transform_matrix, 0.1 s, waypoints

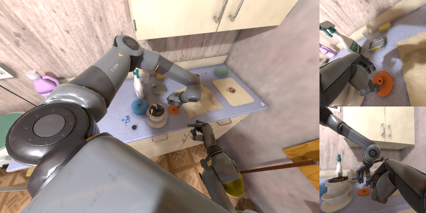R 403 19 139, 26 79 -55, 82 13 57, 0, tips 24 44 80, 23 47 124, 6 44 75, -13 40 67. L 547 168 63, 0 -1 -100, -23 -97 1, 43, tips 17 -16 124, 26 -75 125, 6 -76 124, -13 -42 61. Base. Head 30 54. Camera 113 37 645, 51 29 -81, 50 -87 0
right matrix: -0.517 0.815 0.261 0.403 0.598 0.125 0.792 0.019 0.613 0.565 -0.552 0.139; gripper: 0.000; thumb: 0.024 0.044 0.080; index: 0.023 0.047 0.124; middle: 0.006 0.044 0.075; ring: -0.013 0.040 0.067
left matrix: 0.974 -0.229 -0.001 0.547 -0.229 -0.974 -0.007 0.168 0.000 0.007 -1.000 0.063; gripper: 0.043; thumb: 0.017 -0.016 0.124; index: 0.026 -0.075 0.125; middle: 0.006 -0.076 0.124; ring: -0.013 -0.042 0.061
base: 0.000 0.000 0.000
head: 0.523 0.941

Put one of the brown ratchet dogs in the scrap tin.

right matrix: -0.526 0.811 0.256 0.403 0.593 0.133 0.794 0.018 0.610 0.570 -0.551 0.139; index: 0.024 0.048 0.124; middle: 0.006 0.043 0.075
left matrix: 0.844 0.537 -0.001 0.537 0.537 -0.844 0.000 0.172 -0.001 -0.001 -1.000 0.101; index: 0.026 -0.076 0.125; middle: 0.006 -0.077 0.124; ring: -0.013 -0.040 0.066
head: 0.515 0.940
